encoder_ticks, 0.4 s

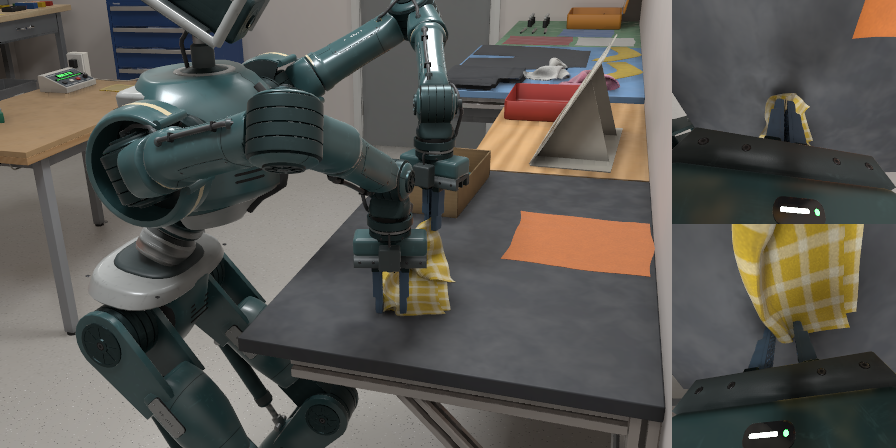R joints 112 22 -121 116 -81 62 161, 368 -68 794, 1 0 -100, 97 26 1, 26. L joints 124 30 -123 115 113 -66 145, 389 110 868, -1 -1 -100, 96 -28 0, 3. Torso joints 268. Base. Camera 683 -1078 1358, -35 86 -37, 93 36 -4
3317,2302,669,3367,1129,2750,3877,26,3459,2389,649,3356,3331,1295,3702,3,268,0,0,2048

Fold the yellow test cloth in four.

3307,2297,669,3346,1136,2753,3860,15,3459,2389,649,3356,3332,1295,3702,4,268,0,0,2048
